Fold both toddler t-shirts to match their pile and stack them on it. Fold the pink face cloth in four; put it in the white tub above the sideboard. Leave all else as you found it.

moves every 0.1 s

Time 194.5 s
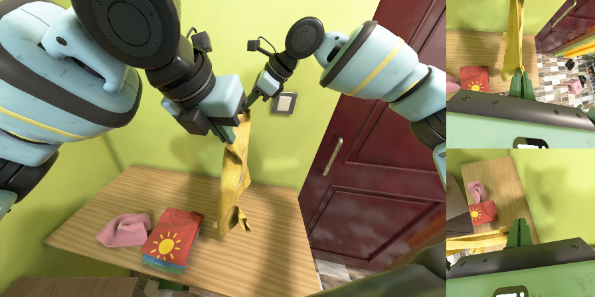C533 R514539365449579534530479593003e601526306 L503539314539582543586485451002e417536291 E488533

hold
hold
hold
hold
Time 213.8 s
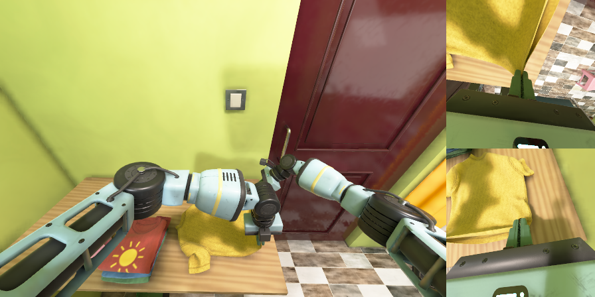C533 R534641369435576504506499600003e594582296 L533641312508599495600491498002e454566305 E500533

R513517500e497502500 L512515500500500498500
R512515500500500499500e496504500 L512515500500499498500
R510517499499500498500e496507500 L510516499500499498500
R509515500e496506500 L509515500
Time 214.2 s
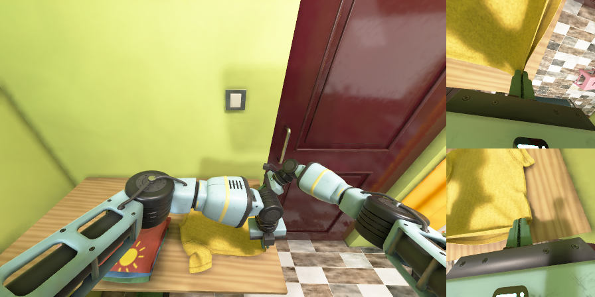C533 R539648370437577504506500600003e593583296 L538648312511599495599489499002e458570303 E500533

R508514500500499498500 L508514500500500499500
R508512500 L508512500500500498500
R507512500500500499500 L507513500
R506512500500500499500 L506512500500500499500
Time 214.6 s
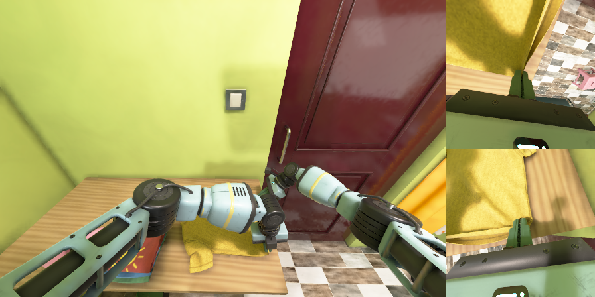C533 R542654370438578504505500600003e591585296 L541654312513599494599487499002e461575301 E500533

R504510500 L505509500
R503506499500500499500 L503506500
hold
L500500500
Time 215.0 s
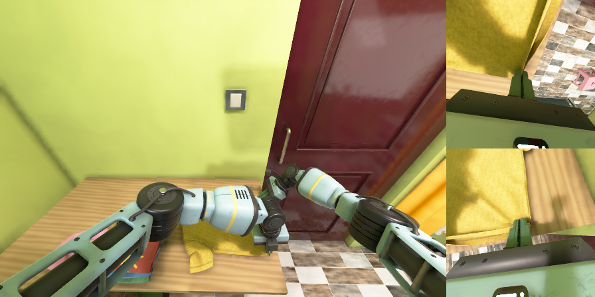C533 R543656369439579504505499600003e590586296 L542656312513599495599487499002e463577300 E500533

L500500500500500499500
hold
hold
R500501500500500500519 L500500500500500500518
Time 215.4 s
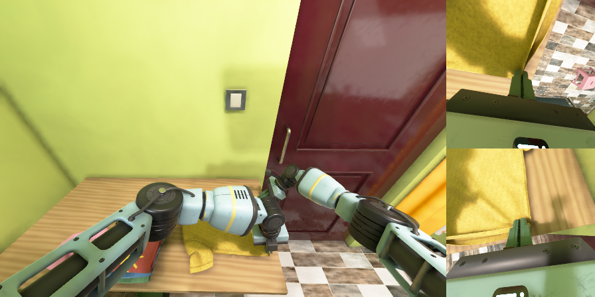C533 R543656369439579504505500600004e590586296 L542656312514599495599486499002e463577300 E500533

hold
hold
hold
hold
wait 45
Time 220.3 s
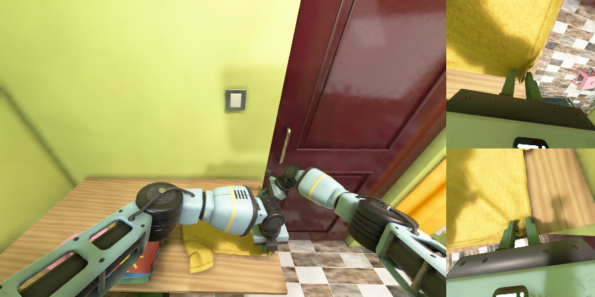C533 R543656369439579504505500600022e590587296 L542656312514599495599486499020e463577300 E500533

R501500501
R505500501 L504501500500500499500
R509499502 L509503500500500498500
R513499503 L512503499500500498500
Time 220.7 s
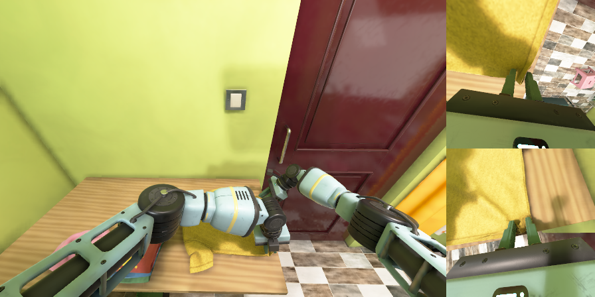C533 R546656370439579504505500600022e590586296 L544657312516599495599484499020e464578299 E500533

R514498503500500499500 L513502499500500497500
R514497502500500498500 L513500500500499495500
R513495502500500497500 L512499500500499494500
R511493501499500496500 L508497500500501495500
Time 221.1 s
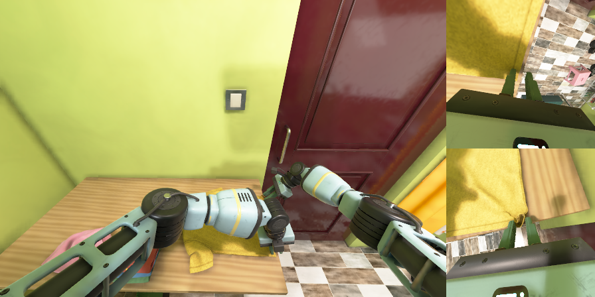C533 R552654371441581504506500600022e590585296 L550657312523597495597477499020e466579298 E500533

R508492499499500496500 L504494500501503497500e498495503
R506490499500500496500 L500490500501503499500
R506489498500500496500 L498486500501503500500
R505488498500500496500 L497484500501503500500
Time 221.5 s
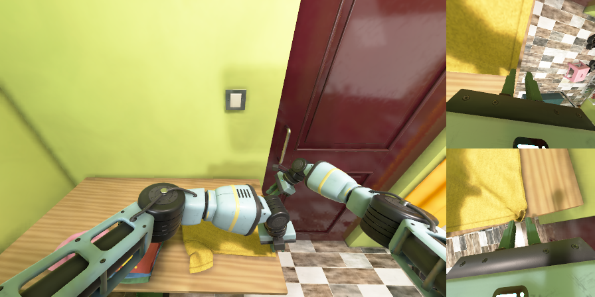C533 R554650370446584503506500600022e595582295 L550652312524597495597476494020e464577299 E500533

R503488497500500496500 L496483500500503500500
R501488497500500497500e510489499 L495483500500503499500
R501491497499500498500 L495485500
R501494498 L497491501500501500500
